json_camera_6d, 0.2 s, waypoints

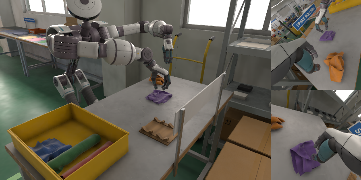R 162 -22 1295, -1 91 42, 99 -3 10, 27, tips 22 35 153, 29 81 154, 6 82 154. L 248 -236 1559, -1 91 42, -20 -42 89, 30, tips 22 -33 153, 30 -83 154, 6 -83 154. Base. Camera 1465, 1 -91 -42
{"right": {"position": [0.162, -0.022, 1.295], "rotation": [-0.104, -0.419, 0.902, 0.995, -0.033, 0.099], "gripper": 0.027, "thumb": [0.022, 0.035, 0.153], "index": [0.029, 0.081, 0.154], "middle": [0.006, 0.082, 0.154]}, "left": {"position": [0.248, -0.236, 1.559], "rotation": [-0.979, 0.074, -0.189, -0.202, -0.416, 0.887], "gripper": 0.030, "thumb": [0.022, -0.033, 0.153], "index": [0.030, -0.083, 0.154], "middle": [0.006, -0.083, 0.154]}, "base": [0.000, 0.000, 0.000]}

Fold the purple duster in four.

{"right": {"position": [0.156, -0.013, 1.289], "rotation": [-0.007, -0.421, 0.907, 1.000, 0.007, 0.012], "gripper": 0.020, "thumb": [0.022, 0.037, 0.152], "index": [0.029, 0.079, 0.154], "middle": [0.006, 0.081, 0.154]}, "left": {"position": [0.248, -0.235, 1.560], "rotation": [-0.979, 0.074, -0.188, -0.202, -0.416, 0.887], "gripper": 0.030, "thumb": [0.022, -0.033, 0.153], "index": [0.030, -0.083, 0.154], "middle": [0.006, -0.084, 0.154]}, "base": [0.000, 0.000, 0.000]}
